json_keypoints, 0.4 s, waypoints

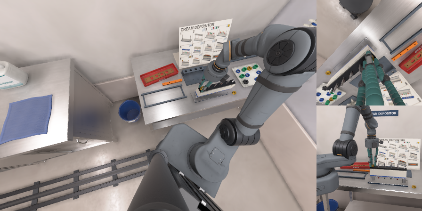R 463 173 143, 0 0 -100, -78 63 0, 28. Base. Camera -15 201 765, 29 21 -93, 59 -81 0
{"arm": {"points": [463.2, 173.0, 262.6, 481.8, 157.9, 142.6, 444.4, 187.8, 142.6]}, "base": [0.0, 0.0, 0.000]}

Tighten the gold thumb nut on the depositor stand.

{"arm": {"points": [464.0, 173.4, 262.7, 486.6, 154.1, 142.7, 441.1, 192.2, 142.7]}, "base": [-0.4, 0.3, 0.000]}
